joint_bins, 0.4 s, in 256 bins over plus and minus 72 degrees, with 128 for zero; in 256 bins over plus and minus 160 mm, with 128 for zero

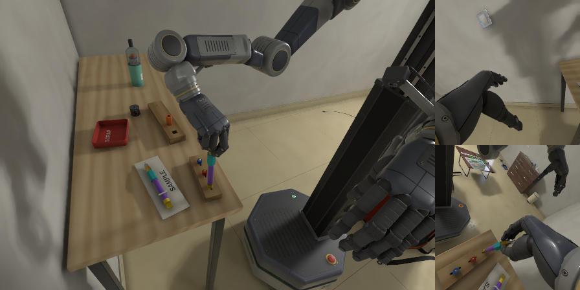R joints -21 62 5 33 34 -107 -103, 516 61 952, -2 3 -100, -63 78 3, 8, tips 14 34 124, 24 56 125, 6 59 125, -10 41 62, -21 40 56. L joints 33 -1 -1 141 9 -87 11, 377 331 1044, 34 -7 -94, -78 -58 -24, 96, tips 15 12 123, 21 -106 124, 4 -106 125, -13 -107 122, -28 -104 102. Torso joints 644. Base. Camera 629 454 1323, -23 -71 -66, -97 25 7

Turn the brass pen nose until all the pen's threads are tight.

119 99 143 182 117 146 187 0 128 129 127 128 127 128 128 127 128 128 128 126 128 128 127 128 128 128 128 128 128 128 255 128 128 128 128 128 128 128 128 128 128 128 128 128 128 128 128 128 128 128
